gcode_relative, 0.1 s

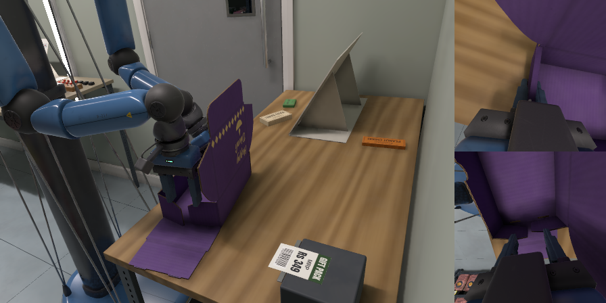R 456 -140 84, 0 0 -100, 100 5 0, 55. L 456 101 29, 57 2 -82, 5 -100 0, 14. Base. Camera 829 -641 513, -40 79 -47, 91 40 -10

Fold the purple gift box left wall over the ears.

T1 G91 G1 X-0.1 Y-6.7 Z-4.2 A0.0 B0.0 C0.0 S92.9
T2 G91 G1 X0.0 Y0.0 Z0.0 A0.0 B0.0 C0.0 S11.7
